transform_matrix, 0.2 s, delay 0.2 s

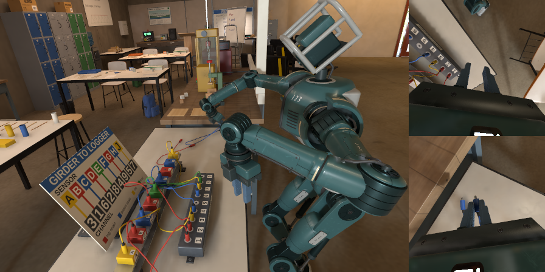R 427 -485 59, -45 -41 -80, -67 74 0, 12. L 322 406 225, -8 -6 -100, -64 77 0, 29. Base. Camera 333 968 672, 14 -90 -42, -99 -12 -6
right matrix: -0.587 -0.673 -0.450 0.427 -0.537 0.739 -0.406 -0.485 0.606 0.003 -0.795 0.059; gripper: 0.012
left matrix: -0.766 -0.638 -0.076 0.322 -0.636 0.770 -0.060 0.406 0.097 0.003 -0.995 0.225; gripper: 0.029
base: 0.000 0.000 0.000

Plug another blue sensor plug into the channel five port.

right matrix: -0.696 -0.651 -0.303 0.420 -0.600 0.759 -0.251 -0.393 0.393 0.007 -0.919 0.111; gripper: 0.000
left matrix: -0.766 -0.638 -0.076 0.322 -0.636 0.770 -0.060 0.406 0.096 0.002 -0.995 0.225
